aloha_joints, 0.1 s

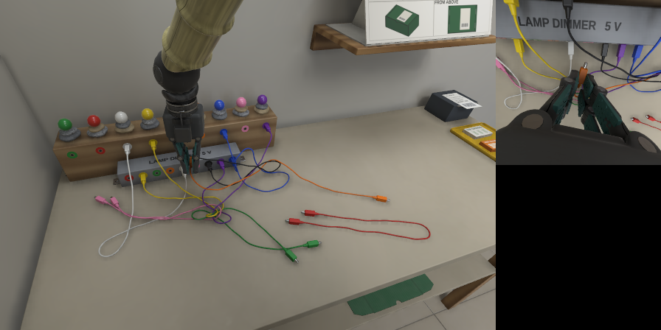R joints 134 9 -5 91 -4 -42 37, 806 -356 908, -1 0 -100, -70 -72 1, 11. Torso joints 597. Base. Camera 371 -55 1351, 48 -58 -66, -75 -66 4
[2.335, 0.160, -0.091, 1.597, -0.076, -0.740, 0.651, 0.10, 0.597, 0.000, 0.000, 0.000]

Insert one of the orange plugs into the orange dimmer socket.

[2.276, 0.158, -0.021, 1.505, -0.127, -0.771, 0.531, 0.00, 0.597, 0.000, 0.000, 0.000]
